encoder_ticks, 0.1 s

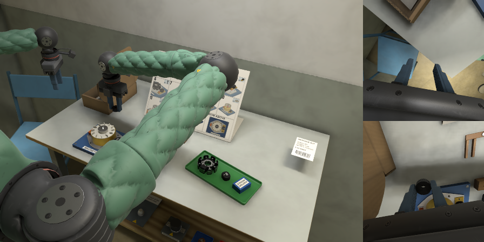R joints 99 11 -106 95 -83 75 -99, 723 164 90, 0 0 -100, 0 -100 0, 31. L joints 92 71 -90 114 91 -91 -21, 685 434 151, 0 0 -100, -90 -44 0, 44. Torso joints 602. Base. Camera -133 -546 818, 73 34 -59, 43 -90 2
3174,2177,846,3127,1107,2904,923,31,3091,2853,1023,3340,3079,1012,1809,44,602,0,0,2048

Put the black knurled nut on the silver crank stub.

3180,2183,853,3140,1111,2911,885,0,3091,2853,1023,3340,3079,1012,1809,44,602,0,0,2048
